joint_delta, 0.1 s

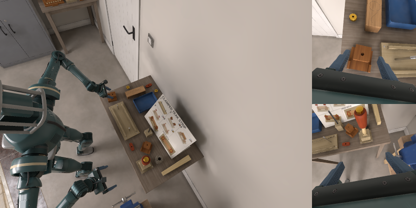R joints 80 90 -67 132 -95 64 22, 418 -304 1085, 57 24 -79, 38 -92 0, 110. L joints 53 85 -82 127 -149 54 75, 419 375 886, 58 11 -80, 19 -98 0, 74. Torso joints 416. Base. Camera 559 -412 2189, 16 44 -88, 98 -15 10

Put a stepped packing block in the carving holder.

L498497499495497497500500
